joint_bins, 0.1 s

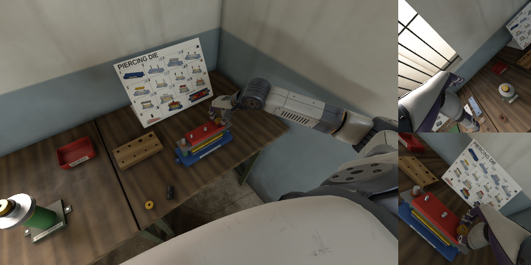R joints 22 65 -34 118 51 -57 23, 501 -286 987, 2 1 -100, 94 34 2, 20, tips 14 30 124, 24 64 126, 7 65 125, -9 40 59, -21 40 54. L joints -1 86 58 103 92 -110 11, 358 515 1380, 0 0 -100, -100 0 0, 96, tips 15 12 123, 21 -106 124, 4 -106 125, -13 -107 122, -28 -104 102. Torso joints 811. Base. Head -24 53. Camera 118 -30 1514, 55 -24 -80, -41 -91 0

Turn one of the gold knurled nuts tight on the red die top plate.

128 116 128 133 102 100 164 13 128 128 128 128 128 128 128 128 128 128 128 128 128 128 128 128 128 128 128 128 128 128 255 128 128 128 128 128 128 128 128 128 128 128 128 128 128 128 128 128 128 128 128 128
